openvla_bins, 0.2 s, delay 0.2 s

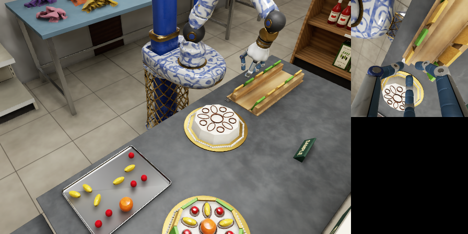R 318 -202 1184, -18 57 80, 66 67 -33, 29, tips 0 -23 147, 20 11 147, -20 11 147. Base. Camera 1675, 1 -73 -69

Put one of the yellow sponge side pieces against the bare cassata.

127 131 131 128 128 128 53 128 128 128 128 128 128 128 128 128 128 128 128
